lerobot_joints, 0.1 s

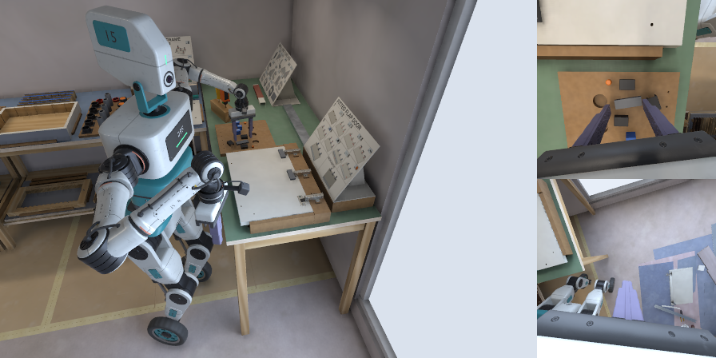R joints 97 68 -68 112 104 -115 47, 379 -340 279, 0 0 -100, 0 -100 0, 0. L joints 83 116 -102 115 -95 72 -59, 215 551 41, -1 0 -100, -85 -53 1, 73. Torso joints 377. Base. Camera 636 -933 1028, -14 76 -64, 98 19 1
{"right_j1.pos": 96.9, "right_j2.pos": 68.4, "right_j3.pos": -68.0, "right_j4.pos": 111.7, "right_j5.pos": 103.6, "right_j6.pos": -115.2, "right_j7.pos": 46.8, "right_grip.pos": 0, "left_j1.pos": 82.6, "left_j2.pos": 115.9, "left_j3.pos": -101.7, "left_j4.pos": 114.9, "left_j5.pos": -94.8, "left_j6.pos": 72.3, "left_j7.pos": -58.5, "left_grip.pos": 57, "t1.pos": 376.5, "forward.pos": 0.0, "left.pos": 0.0, "turn_left.pos": 0.0}

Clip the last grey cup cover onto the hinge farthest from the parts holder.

{"right_j1.pos": 96.7, "right_j2.pos": 68.5, "right_j3.pos": -68.1, "right_j4.pos": 111.8, "right_j5.pos": 103.5, "right_j6.pos": -115.0, "right_j7.pos": 46.8, "right_grip.pos": 0, "left_j1.pos": 84.3, "left_j2.pos": 115.4, "left_j3.pos": -104.9, "left_j4.pos": 114.2, "left_j5.pos": -96.1, "left_j6.pos": 71.0, "left_j7.pos": -57.9, "left_grip.pos": 57, "t1.pos": 378.1, "forward.pos": -0.1, "left.pos": 0.0, "turn_left.pos": 0.0}
